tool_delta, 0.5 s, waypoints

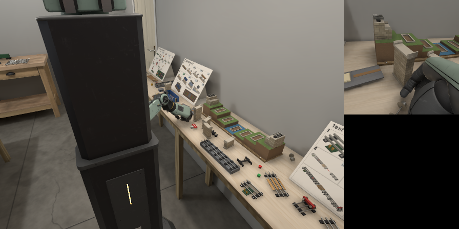R 68 664 1117, 6 87 49, 99 0 -12, 33, tips 19 20 149, 19 92 150, 8 52 90, -13 48 80. Base. Camera 692, -1 50 87, 100 1 0

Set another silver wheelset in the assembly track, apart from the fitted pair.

R495500509500500499476t500507500i501489500m500500499r500501500 B500500500
